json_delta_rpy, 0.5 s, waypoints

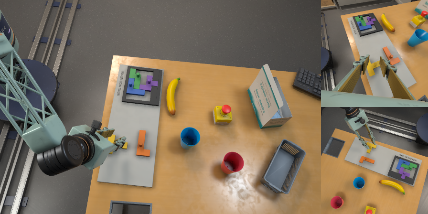R 776 -559 89, 29 49 -82, 86 -52 -1, 44. Camera 892 -927 1057, 4 47 -88, 100 6 8

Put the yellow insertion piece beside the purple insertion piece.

{"arm": {"position": {"x": 0.3, "y": -10.9, "z": -3.5}, "rotation": {"roll": -0.7, "pitch": -0.2, "yaw": -0.6}}}
